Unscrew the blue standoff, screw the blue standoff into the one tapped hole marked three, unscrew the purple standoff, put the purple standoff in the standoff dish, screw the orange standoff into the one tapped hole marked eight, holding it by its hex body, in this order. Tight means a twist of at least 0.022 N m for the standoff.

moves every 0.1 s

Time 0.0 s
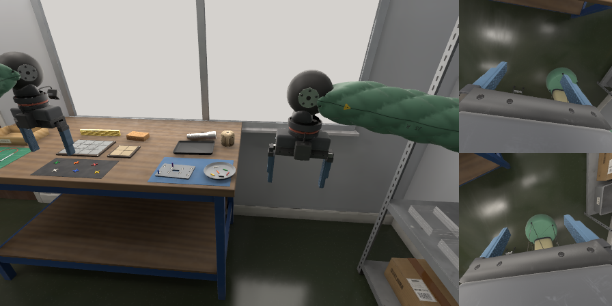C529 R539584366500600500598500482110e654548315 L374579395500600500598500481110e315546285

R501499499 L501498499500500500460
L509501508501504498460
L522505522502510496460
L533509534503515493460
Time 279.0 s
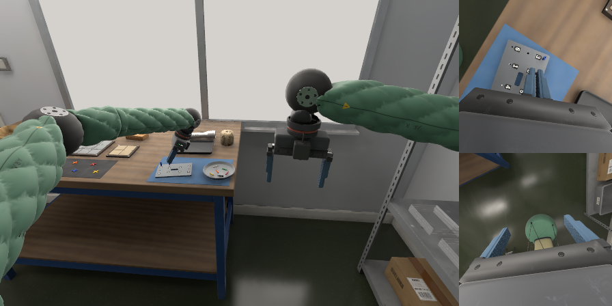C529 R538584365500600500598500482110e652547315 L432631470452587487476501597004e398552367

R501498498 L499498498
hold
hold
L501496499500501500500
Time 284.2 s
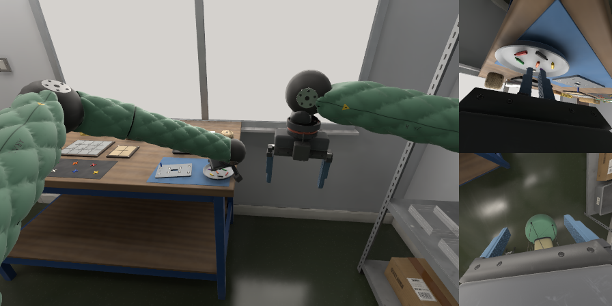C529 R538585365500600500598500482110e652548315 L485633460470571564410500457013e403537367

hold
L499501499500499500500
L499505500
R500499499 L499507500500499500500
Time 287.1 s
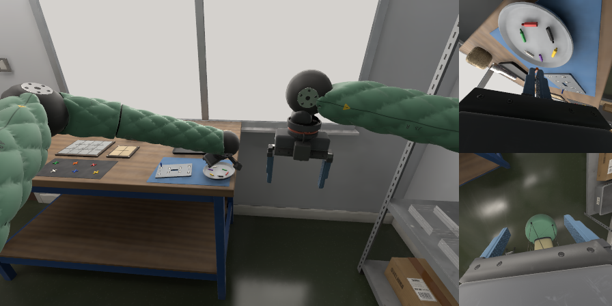C529 R539584365500600500598500482110e652548315 L479625461471571564431530435005e395538365

L470489505516465464500e469527492
L467495506516464464500e470528491
L465497507516463464500
L466496506515464464500
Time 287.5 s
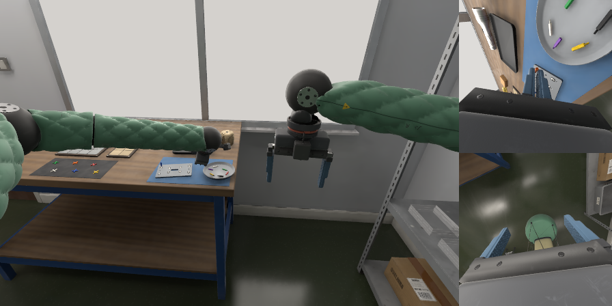C529 R539584366500600500598500482110e652548315 L465623464474571565498567426005e380548360

L465497505514464463500
Re499504502 L465497505514464462500e475528487
L465497505514464462500e477525487
L466497505513464463500
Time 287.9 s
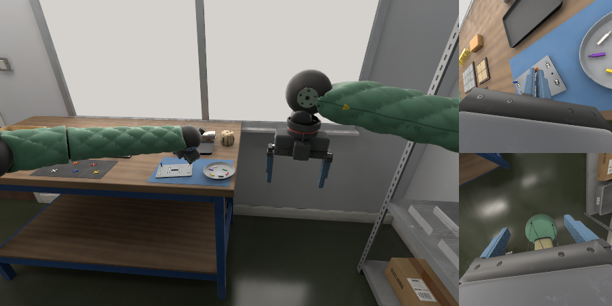C529 R539584366500600500598500482110e652548315 L452622466478571567561563453005e366558352

L465498505512464463500
L465500505512464463500
L468508503512464463500e485525487
L472515502511466464500e489526489
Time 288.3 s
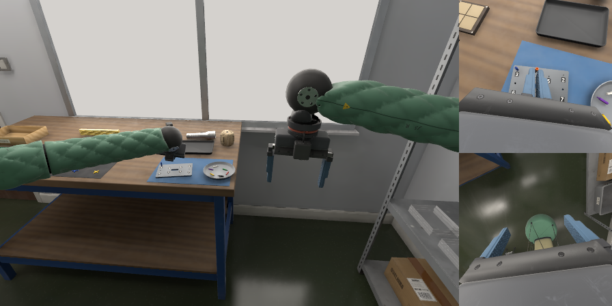C529 R539584366500600500598500482110e653548315 L435625469481571568598514513005e356569344

L484516501507480478500e496519495
L495516500502493492500e504513502
L501512499
L502508499
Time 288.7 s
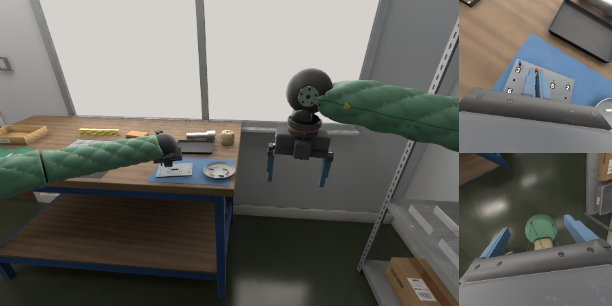C529 R539584366500600500598500482110e653548315 L432631469483571568597500525005e354574342

L501504498
hold
L500498499
hold
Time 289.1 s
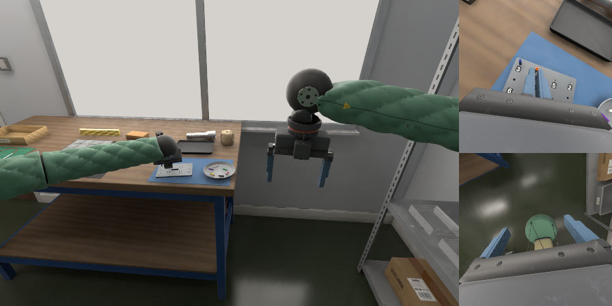C529 R539584366500600500598500482110e653548315 L432632469483571568597500525005e354574342

hold
hold
L502497499
hold
L502498499
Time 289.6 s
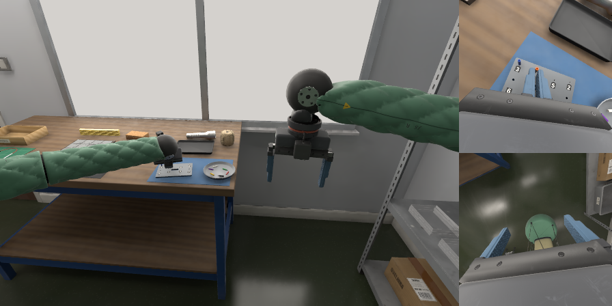C529 R539584366500600500598500482110e653548315 L433632469483571568597500525005e354574342

hold
L501498499
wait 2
L500500498
L500502498
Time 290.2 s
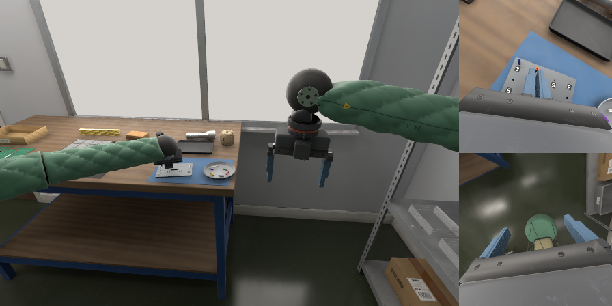C529 R539584366500600500598500482110e653548315 L433633469483571568597500525005e354574342

hold
L501501499
L501501499
hold
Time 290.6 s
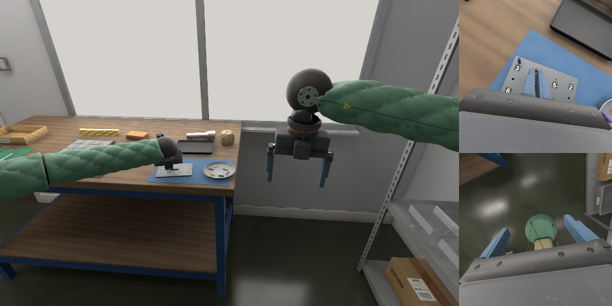C529 R539584366500600500598500482110e653548315 L433634469483571568597500525005e354575342

hold
L500499499501511500500
L500499499500523500500
L497499498500528500500e484496486
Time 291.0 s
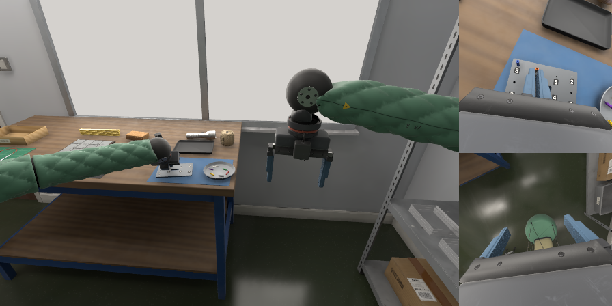C529 R539584366500600500598500482110e652548315 L433634469494571571600500509005e350575339

L498499498500529500500
L498499499500528500500
L499499499499528501500
R501499499 L499499499499526501500e499492500
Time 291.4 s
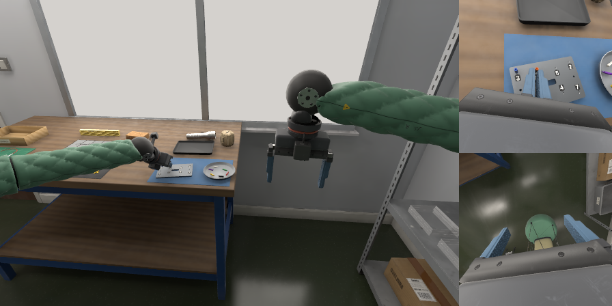C529 R539584366500600500598500482110e653548315 L432635470526571565593500463005e344572333

L499499500500525500500e502491503
L498499500500524501500
L498499500500523501500
L499499500501520500500
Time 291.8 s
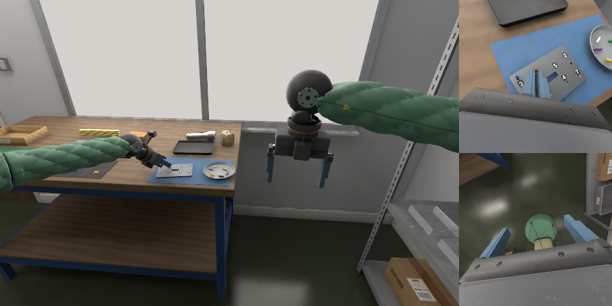C529 R539584366500600500598500482110e653548315 L432634470547571552575499433005e343570333

L499499499501512500500
L500499499
hold
hold
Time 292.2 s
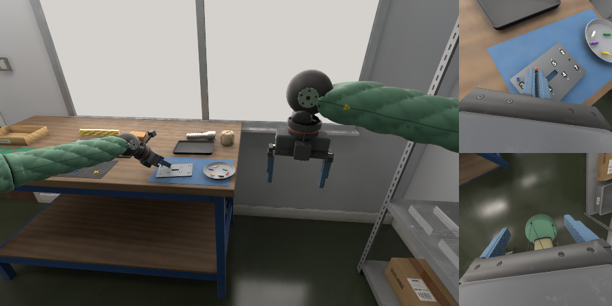C529 R539584366500600500598500482110e653548315 L432634470551570550570500429005e343572333

L500499499500500501510
L500499499500500500508
hold
hold
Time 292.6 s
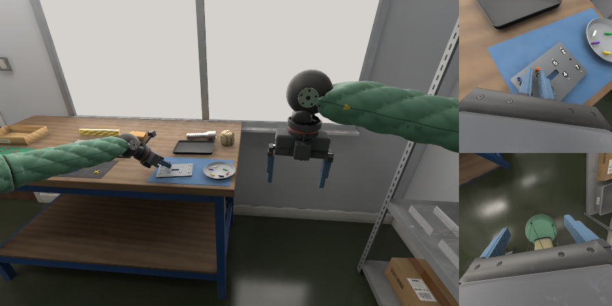C529 R539584366500600500598500482110e653548315 L432635470551570550570500429013e344573332

L501496498499497502500
L502495499495489505500
L503494500492481506500
L503495501491477507500
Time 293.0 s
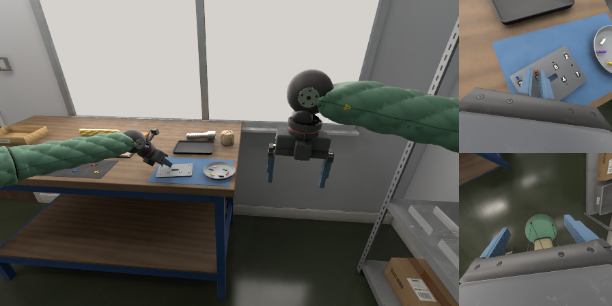C529 R539584366500600500598500482110e653548315 L432634470536577552582499443013e345568335

L503496501490476507500
L503495502490476506500
L501496501491479504500
L501496500495488502500
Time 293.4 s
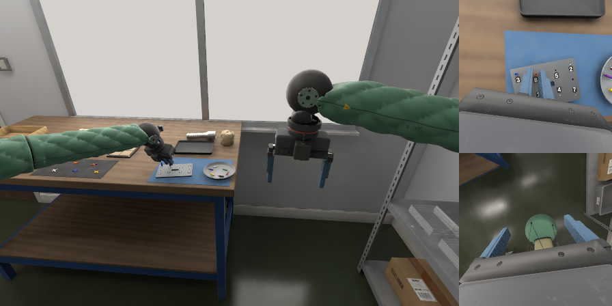C529 R539584366500600500598500482110e653548315 L433633471515586549596500472013e351563341

L501498499498496501500
R500498498 L500498498
hold
hold
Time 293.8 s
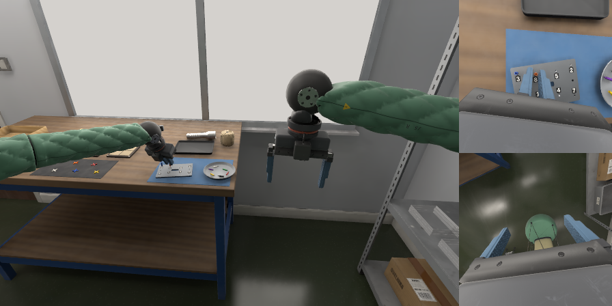C529 R539584366500600500598500481110e653548315 L433633471514586548596500473013e353563342

L501498499500500501487
R501499499
L501497499500500500500
hold
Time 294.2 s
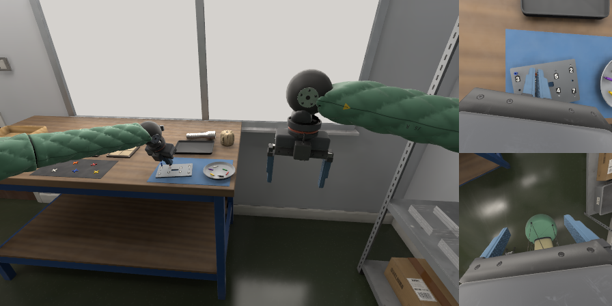C529 R539584366500600500598500482110e653548315 L433633471513587548596500473004e353563342

hold
L501498499500511500500
L502498499500525500500
L501498498500533500500e504511503
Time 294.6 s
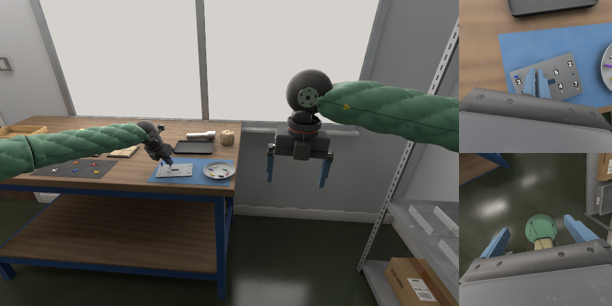C529 R539584366500600500598500482110e653548315 L433633471524587543588500452004e352564341

L501498498500536500500
L501498499500537500500
L502498499500537500500e518530512
L502498498501540500500e525541516
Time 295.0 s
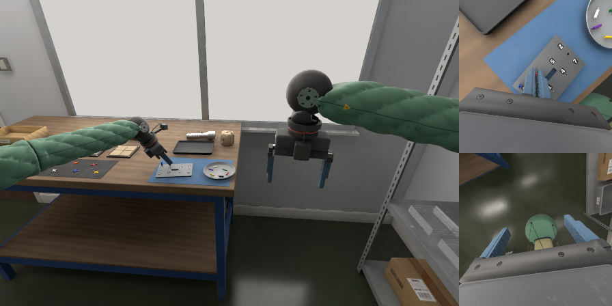C529 R539584366500600500598500482110e653548315 L433633471543587524550500413004e354571343

L501499497500542500500
L501498497500545499500
L501498498501547500500
L501498498501549500500
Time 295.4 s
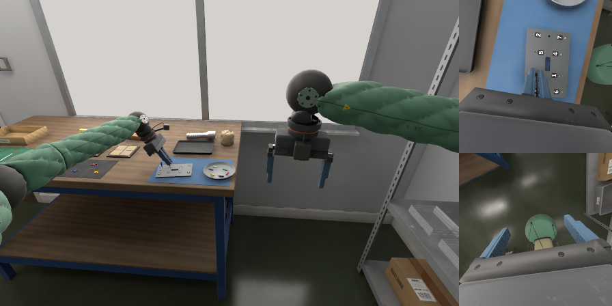C529 R539584366500600500598500482110e653548315 L433633470550586492484500401004e366579351

L501498498500549501500
L502497497500535501500
L502497498501516501500
hold
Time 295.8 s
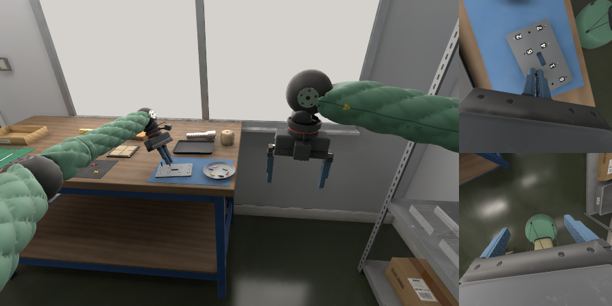C529 R539585365500600500598500482110e652548314 L433633470542586473446500416004e382579359

L500497498500500500500e517498508
hold
R501499499
L501498499
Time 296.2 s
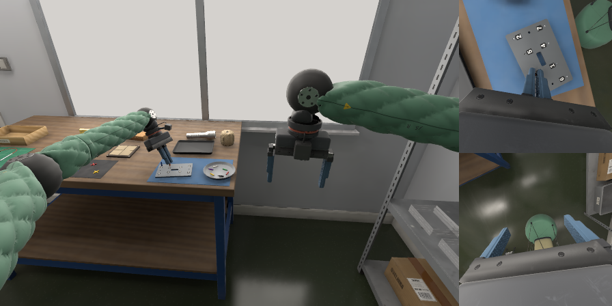C529 R539584365500600500598500481110e653548315 L433633470543586473446500416004e382577360

L501498499500500500510
L501497498500500500509
hold
hold
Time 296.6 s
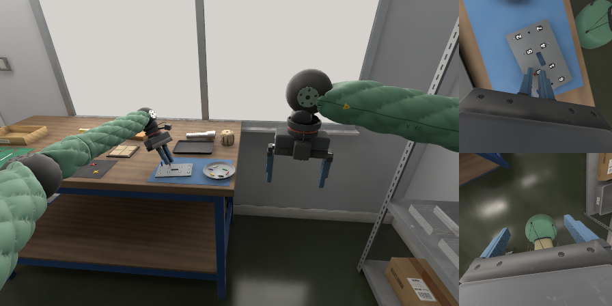C529 R539584365500600500598500482110e653548315 L433633470543586473446500416013e382577360

hold
L501499499501485501500e496502499
L501499500501464501500
L498498499501453500500e459504477
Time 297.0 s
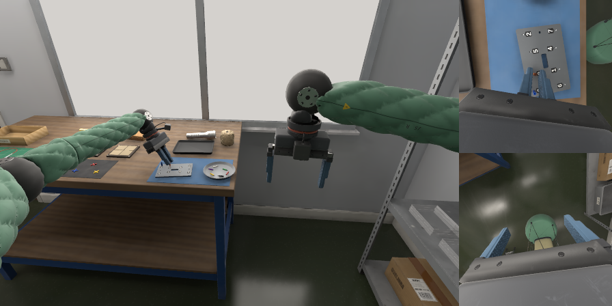C529 R538584365500600500598500482110e652548315 L433633470548587488476500403013e373577355

R500498498 L500498499500451499500
L501497500500452499500
L502498500500456500500e478496484
R503500500 L501498500501458500500
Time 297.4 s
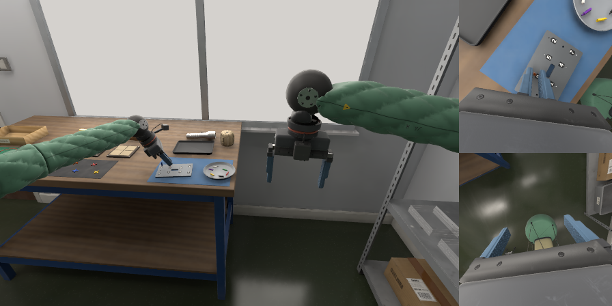C529 R539584366500600500598500482110e653548315 L434633471545587521543500410013e357576344

R502499499 L500497500501461500500
L499498499500462500500
L500497499500463499500e501492502
L500498499500464500500
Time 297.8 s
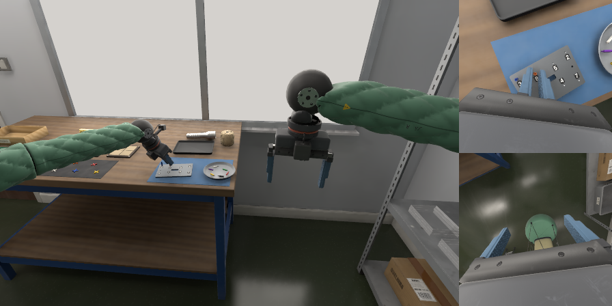C529 R539584366500600500598500482110e653548315 L433633471527587542584500446013e352572340

L500498499500463500500e511489511
L500498499500463500500
L500497499501463500500
L500498499500460500500e523499518
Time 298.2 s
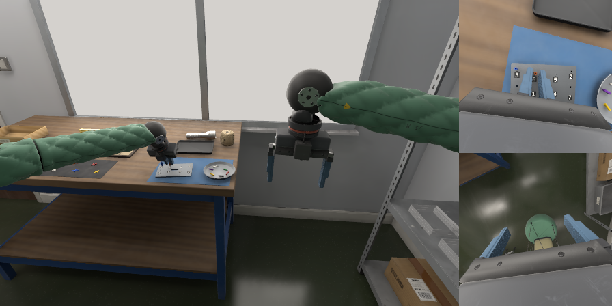C529 R539584366500600500598500482110e653548315 L433633471501587550600500498013e354568343

L500498499500457500500
L499498499500453501500
L500499498500447501500e546505531
L500498498500443501500
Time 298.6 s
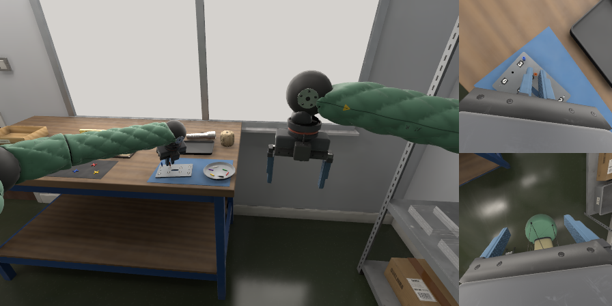C529 R539585366500600500598500482110e653548315 L432633471468587539577500564013e366568352

L500497497500443500500e557506533
L500498496500443500500
R500498498 L500496496500444501500
L501498496499443500500e563514525
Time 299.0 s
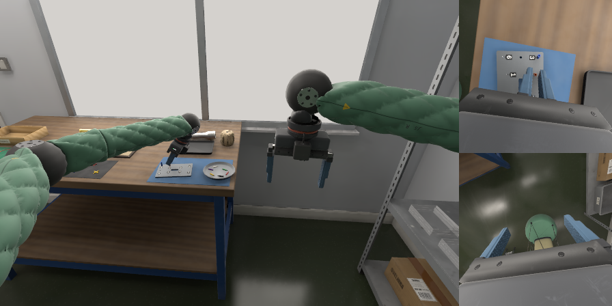C529 R539584365500600500598500481110e652548315 L431633471450587508514499599013e385570362

L502499496499442500500e565513522
L502498497500456500487e552512517
L502499497500479501500
hold
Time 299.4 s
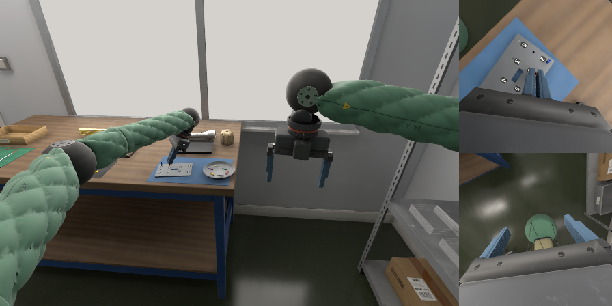C529 R538584365500600500598500482110e652548315 L432632470455586477454500589004e400572368

L500498497500500500500
L499498498500513499500
L500498500500535500500
L500498500500550500500e472493491
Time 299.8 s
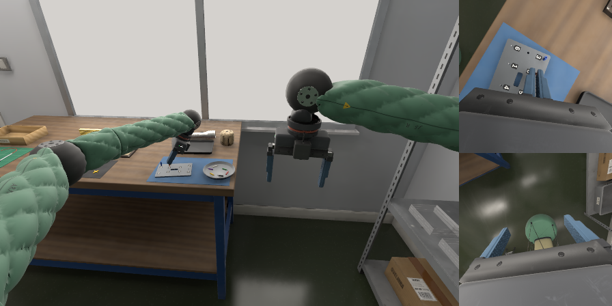C529 R538584365500600500598500482110e652548315 L431632470450586493486500599004e395572366

L500498500500555500500
L500498500499556499500e462493484
Re498501502 L501499500499557499500
L501499500499557500500
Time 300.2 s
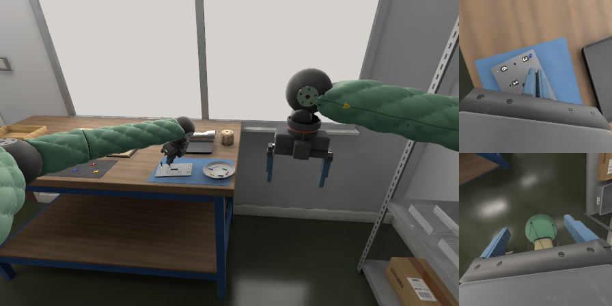C529 R538584365500600500598500482110e652548315 L432633471461587532564500577004e375567358

L502498499500558500500
L502499499500554500500e466503477
L501499499500550500500e474495482
L501499499499546500500
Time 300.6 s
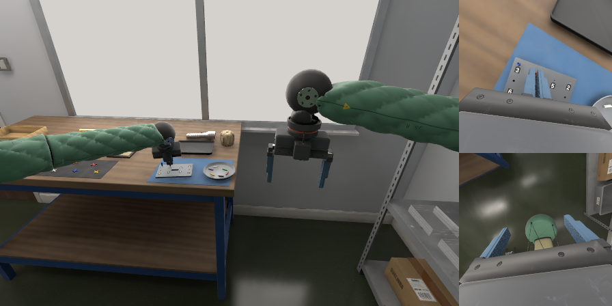C529 R539584366500600500598500482110e653547315 L433633471494586550599500511004e358565347

L501499500499543500500
L501499500500539500500e493506494
L501499499500538500500
L501499499500537500500
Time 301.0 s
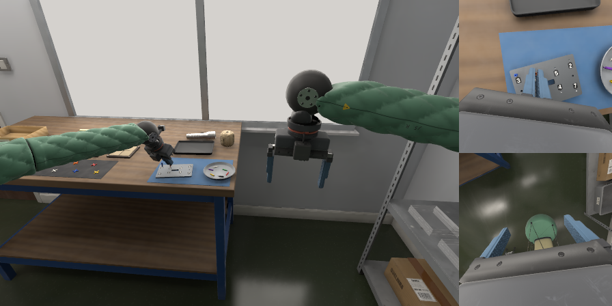C529 R539585366500600500598500482110e653548315 L433633471523587544589500454004e352566341

L501499499500536500500
L501499499500536500500
L501499499500538500500
L501499499500539500500e523524515
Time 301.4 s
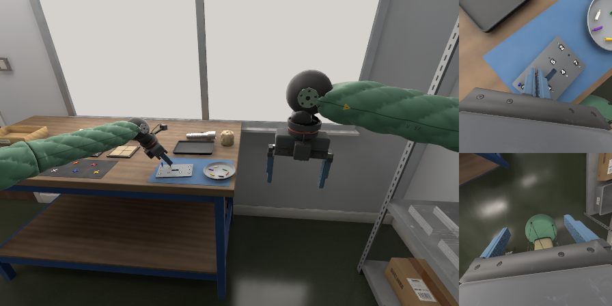C529 R539585366500600500598500482110e653548315 L433633471543587525551500414004e353571342

L501499499500540500500
L501499498500541500500
L501499498501545500500
L501499498501547500500e556505537
